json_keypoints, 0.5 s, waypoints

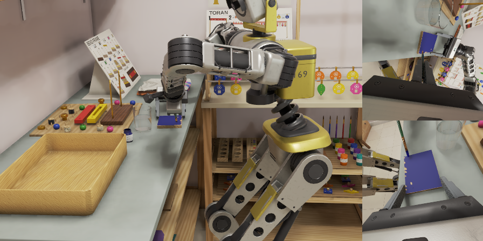R 300 -301 17, 13 73 -67, 98 -18 0, 89. L 305 -105 99, -11 -76 -64, -11 -63 77, 5. Base. Camera 506 1539 591, -13 -94 -31, -99 14 -4
{"right": {"points": [284.6, -388.6, 98.0, 246.9, -291.5, 17.3, 354.0, -310.8, 17.4]}, "left": {"points": [318.7, -14.4, 176.2, 304.0, -113.4, 108.7, 306.9, -97.4, 89.4]}, "base": [0.0, 0.0, 0.000]}

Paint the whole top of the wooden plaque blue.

{"right": {"points": [284.0, -389.0, 97.9, 251.3, -292.7, 17.2, 348.6, -310.3, 17.4]}, "left": {"points": [296.9, -89.5, 173.8, 280.7, -186.5, 104.3, 283.0, -173.9, 89.0]}, "base": [-0.2, 0.0, 0.000]}
